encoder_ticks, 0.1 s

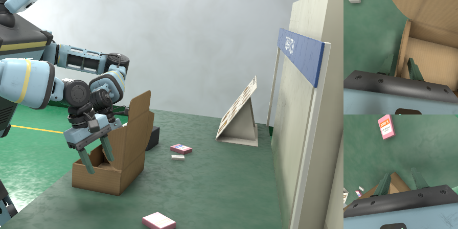R joints 132 51 -116 105 -90 54 -94, 565 -242 140, 32 22 -92, -49 -80 -36, 56. L joints 109 29 -105 114 47 -76 93, 509 95 44, 48 0 -88, -2 -100 -1, 40. Torso joints 418. Base. Camera 961 -1236 552, -20 95 -24, 97 23 9
3554,2633,730,3237,1021,2660,984,56,3286,2384,855,3342,2586,1185,3100,40,418,0,0,2048

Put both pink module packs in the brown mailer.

3546,2598,708,3177,1001,2685,779,90,3334,2406,884,3409,2655,1138,3104,40,419,0,0,2048
